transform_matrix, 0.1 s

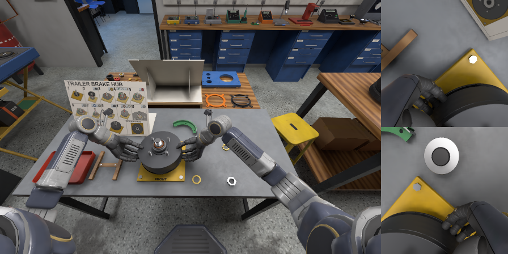R 455 45 108, -3 92 -38, 8 -38 -92, 41, tips 16 29 122, 20 85 124, 2 86 123, -13 80 122, -28 81 109. L 454 226 109, -3 -92 -39, -8 -38 92, 41, tips 16 -30 123, 20 -86 124, 3 -87 124, -12 -79 122, -27 -81 110. Base. Head 0 50. Camera 106 -1 677, 64 0 -76, 0 -100 0
right matrix: 0.997 0.076 -0.027 0.455 0.053 -0.377 0.924 0.045 0.060 -0.923 -0.380 0.108; gripper: 0.041; thumb: 0.016 0.029 0.122; index: 0.020 0.085 0.124; middle: 0.002 0.086 0.123; ring: -0.013 0.080 0.122; little: -0.028 0.081 0.109
left matrix: 0.996 -0.084 -0.034 0.454 -0.064 -0.383 -0.921 0.226 0.065 0.920 -0.387 0.109; gripper: 0.041; thumb: 0.016 -0.030 0.123; index: 0.020 -0.086 0.124; middle: 0.003 -0.087 0.124; ring: -0.012 -0.079 0.122; little: -0.027 -0.081 0.110
base: 0.000 0.000 0.000
head: -0.001 0.871

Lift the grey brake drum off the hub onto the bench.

right matrix: 0.996 0.084 -0.039 0.453 0.064 -0.319 0.946 0.065 0.067 -0.944 -0.323 0.109; gripper: 0.026; thumb: 0.020 0.060 0.110; index: 0.020 0.059 0.121; middle: 0.005 0.071 0.123; ring: -0.013 0.078 0.121; little: -0.028 0.079 0.109
left matrix: 0.994 -0.093 -0.053 0.452 -0.081 -0.327 -0.942 0.207 0.070 0.941 -0.332 0.108; gripper: 0.026; thumb: 0.018 -0.053 0.114; index: 0.020 -0.062 0.122; middle: 0.004 -0.072 0.123; ring: -0.012 -0.078 0.122; little: -0.028 -0.079 0.109
